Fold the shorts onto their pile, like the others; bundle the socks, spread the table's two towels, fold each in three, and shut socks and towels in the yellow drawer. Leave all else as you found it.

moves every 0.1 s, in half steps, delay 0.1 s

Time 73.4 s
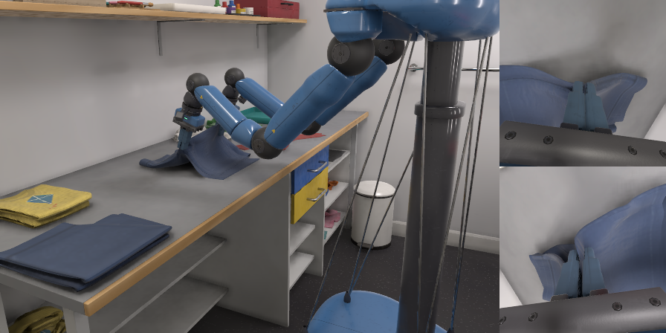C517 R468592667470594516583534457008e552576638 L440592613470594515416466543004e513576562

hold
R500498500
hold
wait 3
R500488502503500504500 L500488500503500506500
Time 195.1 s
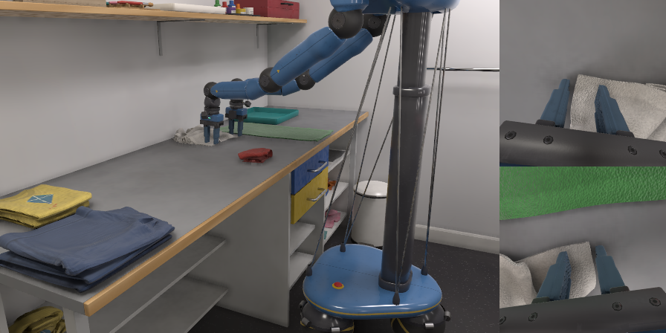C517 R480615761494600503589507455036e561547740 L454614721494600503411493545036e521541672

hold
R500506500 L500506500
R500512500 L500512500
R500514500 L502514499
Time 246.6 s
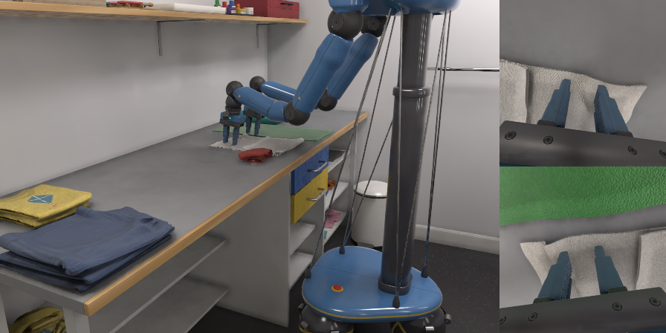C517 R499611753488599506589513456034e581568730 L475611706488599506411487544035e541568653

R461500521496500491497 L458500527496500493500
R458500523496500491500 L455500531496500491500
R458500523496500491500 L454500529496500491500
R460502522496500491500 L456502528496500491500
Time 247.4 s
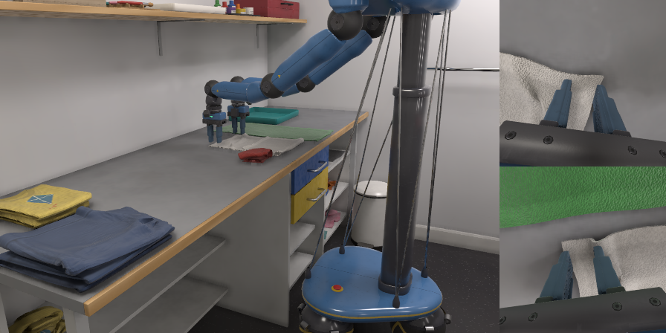C517 R483614761500600500589500455031e559548738 L458614717500600500411500545032e520543668

R501504502
hold
hold
hold
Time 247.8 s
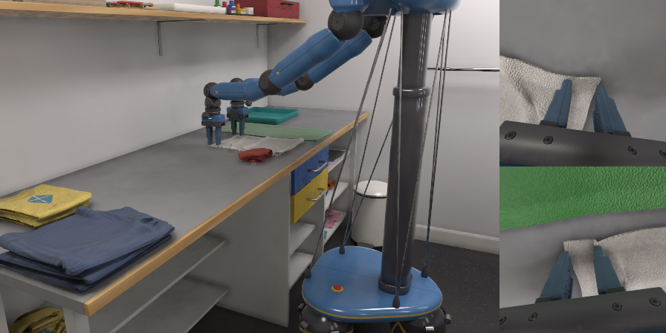C517 R483615762500600500589500455031e559548739 L458615717499600500411499545032e520543668

hold
hold
L501500502
hold
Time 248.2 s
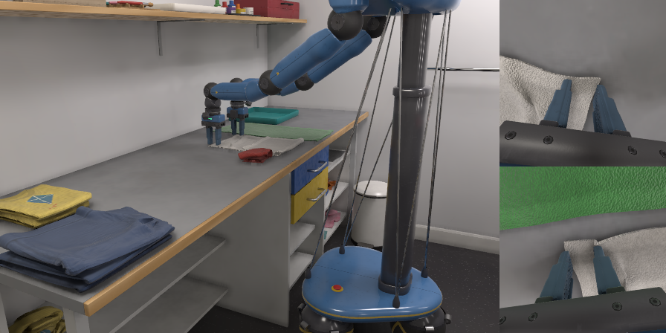C517 R483615762500600500589500454031e559548739 L458615717500600500411499545032e520543668

hold
hold
R502506499 L500504500
R502512499 L500510500
R502516499 L500512500
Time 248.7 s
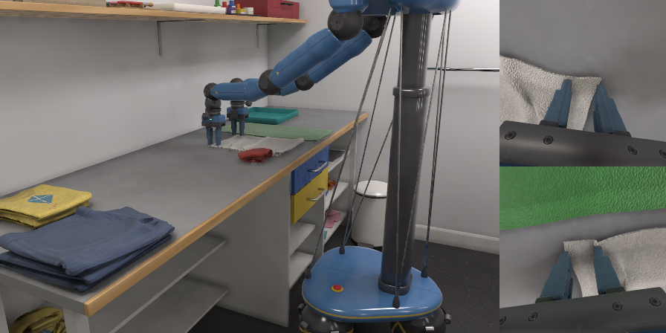C517 R483616762500600500589500454031e559548739 L458616717499600500411499545032e520542668

R500512500 L500510500500500500497
R500510500500498500497
R500510500500500500496
R501510502500500500509
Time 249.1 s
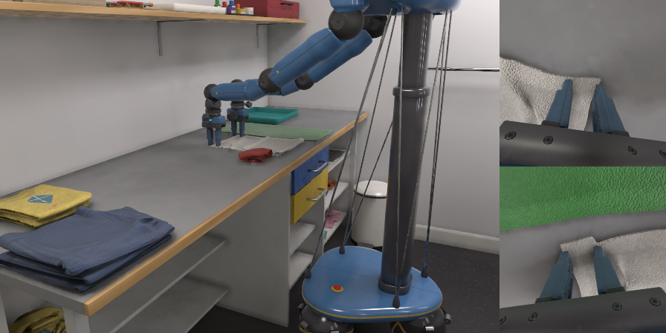C517 R483616762500600500589500455027e559547739 L458616717499600500411499545029e519541668

hold
hold
hold
hold
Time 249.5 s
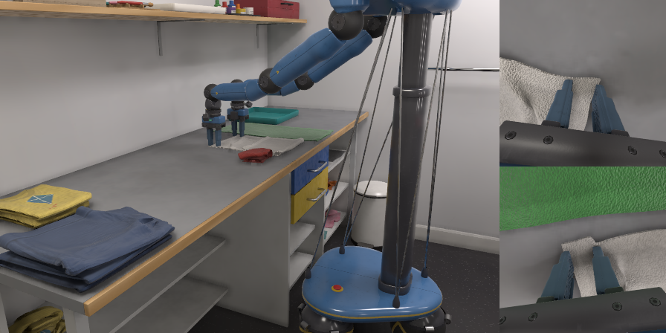C517 R483616762500600500589500455029e559547739 L458616717500600500411499545029e519541668

hold
hold
R504510498500500500490 L502508499500500500491
R507510496500500500490 L505508497500500500490
R509510496499500498490 L507508496500500500490
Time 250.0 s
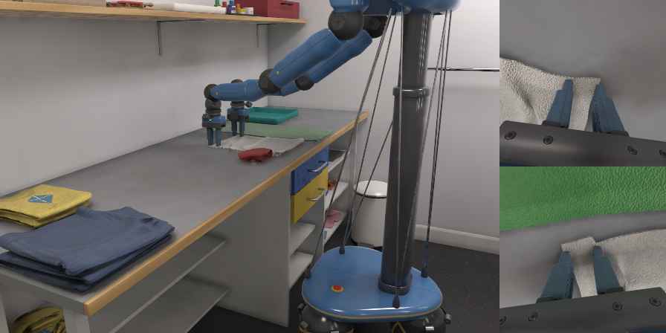C517 R483616762499600501589501455029e559548738 L458616717499600500411499545025e520543668

R513510494 L509508496500500500490
R513510494 L511510495499500498491
R509510496500500500490 L511510495499500498492
R507510496500500500490 L507510496497500499495
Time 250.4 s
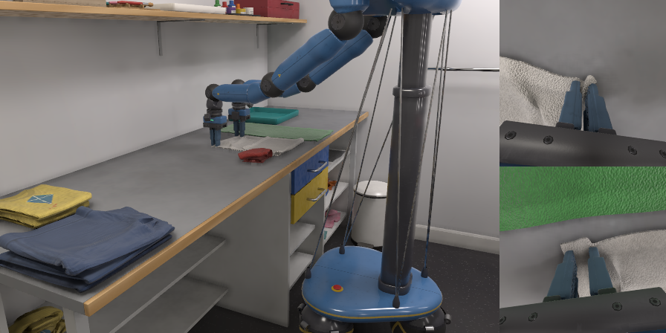C517 R485616761500600500589500455011e561550738 L460616716499600501411499545006e522546667

R504510498500500500494 L505510497
R504510498500500500495
hold
hold
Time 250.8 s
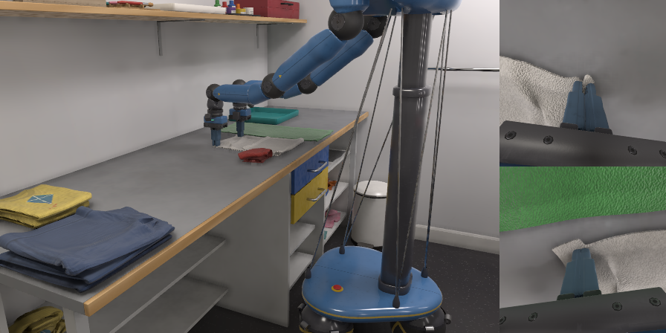C517 R486616760500600501589501455000e562552737 L460616716499600500411499545005e522546667

R500506500 L505508496499500498490
R500502500499500498506
R500496500
R500492500500500500520 L502506499
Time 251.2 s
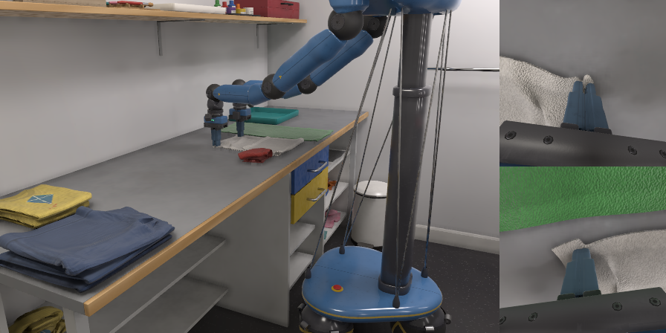C517 R486616760501600500589500454000e562551737 L460616716499600500411499545004e523547666

R500492500 L502504499
R498494501
hold
R498500501498498501519
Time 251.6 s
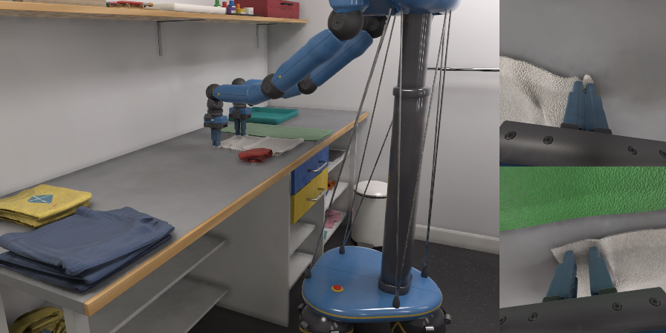C517 R486615760500600500589500454020e562552737 L460616716500600500411500545004e522546667

hold
R499498503500500500514 L502502499
hold
hold
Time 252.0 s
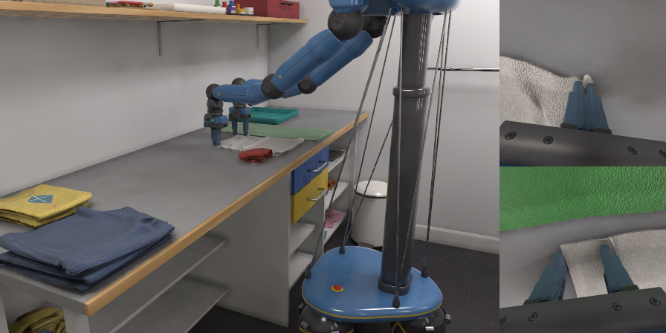C517 R486615761500600500589500455048e562551738 L460616716500600500411500545004e522546666

hold
R498500501
R495500503499500498492
R491502504497500495500
R492504506496500493488
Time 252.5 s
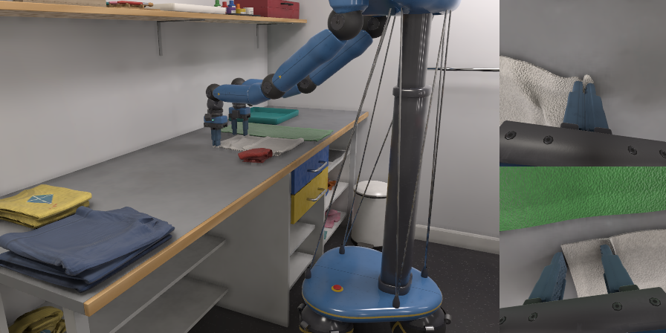C517 R485615761501600499589499455048e559548739 L460616716500600500411500545004e522546666

R490502507497500495500
R491502504497500495500
R496506502
R500510500
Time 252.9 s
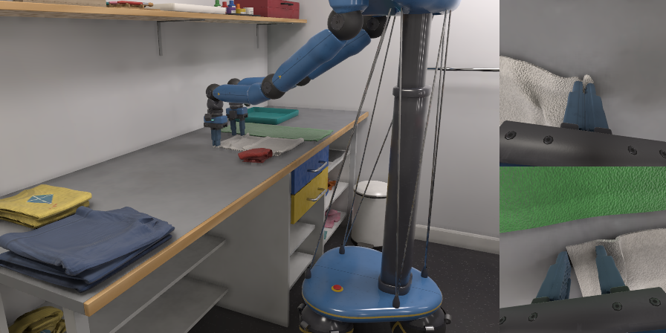C517 R483615762506600497589493455036e554540741 L460616716500600500411500545004e522546666

R500512500
R500508500
R500506500
hold
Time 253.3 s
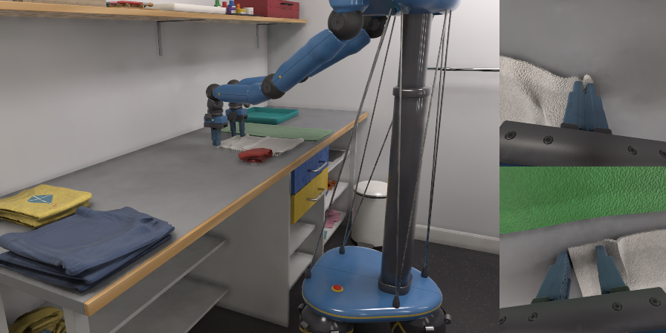C517 R483617762506600497589493455036e553539741 L461616716500600500411500545004e523546666

hold
R504506498500500500490
R507506496499500498490
R509506496498500496490
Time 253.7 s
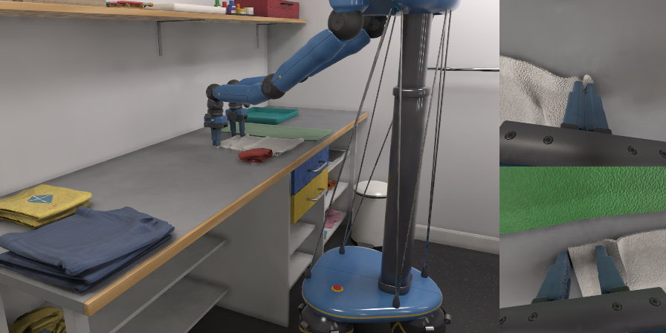C517 R483617762506600497589493455036e554540741 L461616716500600500411500545004e523546666

R511506495497500495500
R513506494497500495500
R511506495497500495490
R511506495497500495490
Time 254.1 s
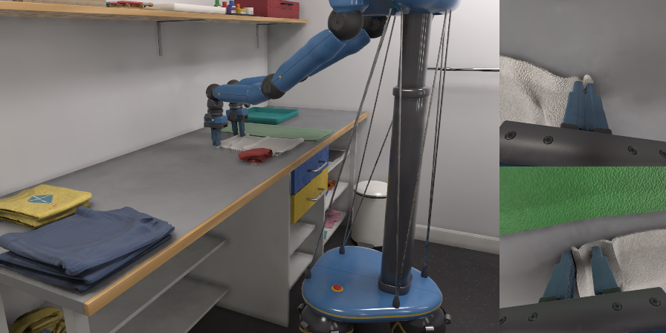C517 R485617761509599495589490455020e553538741 L461616716500600500411500545004e523546666

R507504496499500498492
R505504497
R504506500
hold
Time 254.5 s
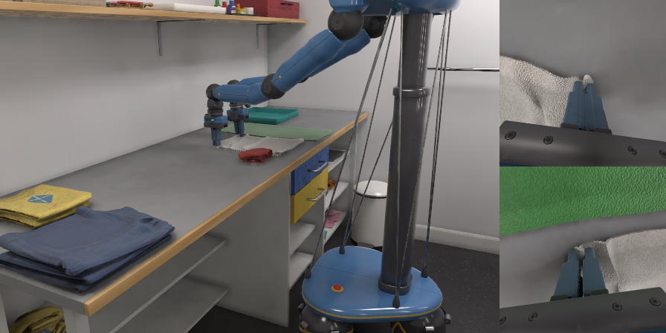C517 R486617761510599495589488455009e554540741 L461616716500600500411500545004e523547666

hold
hold
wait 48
R500494500504500503500 L501490497501500502500
R500478500506500508500 L503476496502500504500
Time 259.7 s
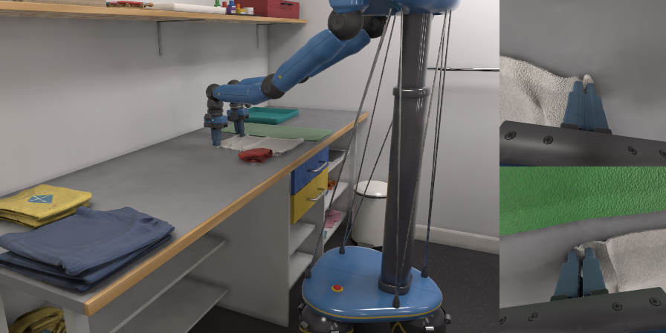C517 R486617761510599495589488455009e554540741 L461616716500600500411500545004e523547666

R499460498508500516495 L505462496503500505500
R501448497511500522500 L506450495504500509500
R504444496511500522500 L510446493505500511500
R506442495510500520500 L513446491506500513500
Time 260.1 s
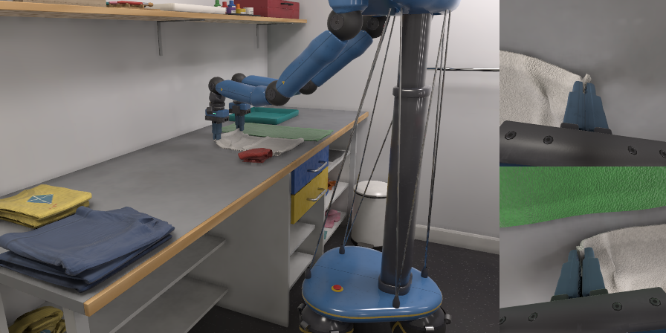C517 R486606760495600502589505455005e565555736 L462606714493600503411492545004e528554662

R513444491509500518500 L518448487507500514500
R521448488509500518500 L522450485508500516500
R526452485508500516500 L525452483508500516500
R532454484508500516500 L529454481508500516500
